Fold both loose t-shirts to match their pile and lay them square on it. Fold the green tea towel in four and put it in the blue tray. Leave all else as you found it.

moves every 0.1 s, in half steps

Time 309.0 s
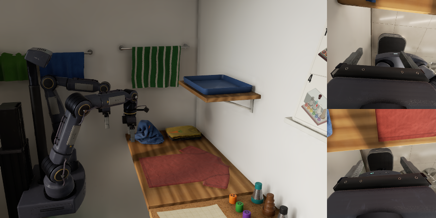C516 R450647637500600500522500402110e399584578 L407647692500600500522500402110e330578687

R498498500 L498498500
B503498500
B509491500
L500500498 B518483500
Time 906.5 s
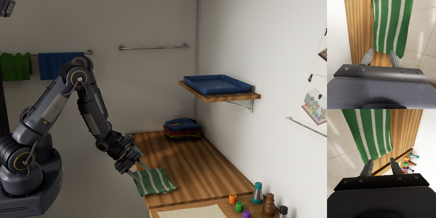C516 R472659552567574507572433517050e412543527 L464659593569572500429568484049e398544609

R454514495509500471500 L455516487507498473500
R456518494507498473500 L457518488509498473500
R462522494507498473500 L461522490509498473500
R464524494507500473500 L467522491507498473500
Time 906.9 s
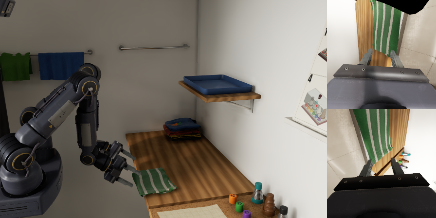C516 R462664551582555513554417512053e419552532 L453664590583555505446583488052e407553605

R472524495507500473500 L475524493507496473500
R480524498505500470504 L480524494509496471505
R488524499505500470500 L488524495509496471500
R494524499507500473500 L494524499509494473507
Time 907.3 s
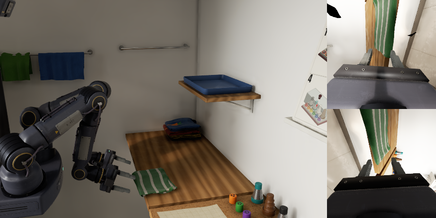C516 R459669551592537515536407508057e423570545 L450669589592537510464593492052e419572597

R498526500507500475500 L498526502509494473500
R498526502507500475503 L498524502509494475500e524590480
R498522502504498478500 L498520502506494479500
R498516500502498484500e489550529 L498516502504496484500
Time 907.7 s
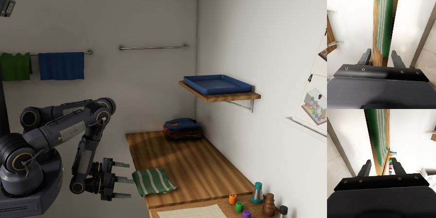C516 R459674551596521516521402505060e424588553 L450674590596521515479598495059e424591592

R498508500501500490500e486530523 L498510500503498490500
hold
hold
hold
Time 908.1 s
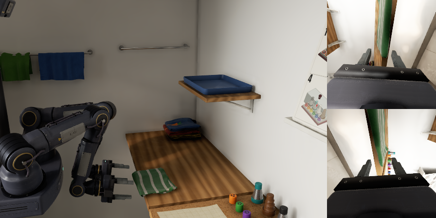C516 R458676551597517517517401504060e422592556 L450675590597517517483599496059e425595591

R510506499e491504509 L510504499
R522510500e484504517 L522510500
R530512503e491502511 L530512505
R534512505502500500497 L533512507
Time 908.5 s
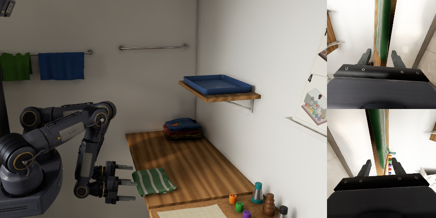C516 R464678552597517517517401504060e420592558 L455678591597517517483599496059e425595592

R534510505 L533510507
R528506505 L528506505500500500492
R520500504500500500492 L518502502
R510496503 L510498501500500500492
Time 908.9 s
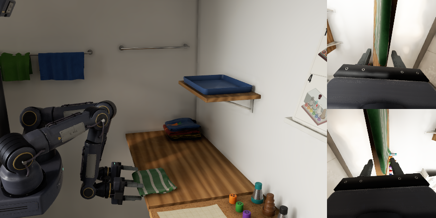C516 R470679553597517517517401503051e421593557 L461679592597517517483599496059e425595592

R502496500500500500492 L504494500
R498496500 L500494500
R498494500500500500492 L498494500500500500492
L498494500
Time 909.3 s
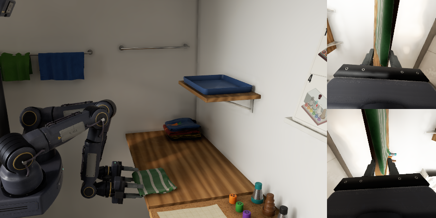C516 R470678553597517517517401503035e421592556 L461678592597517517483599496043e425594593

R498496498500500500492 L498496498500500500492
hold
R498498500500500500491 L498498498500500500492
hold
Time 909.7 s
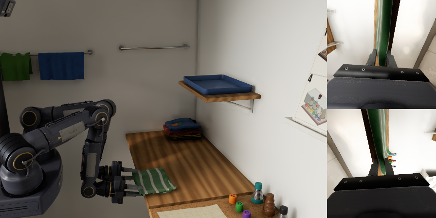C516 R470678553597517517517402504018e421591556 L461678592597517517483598496027e425593593

R498498500500500500492 L498498500500500500492
hold
R500498500500500500494 L498498500500500500492
hold
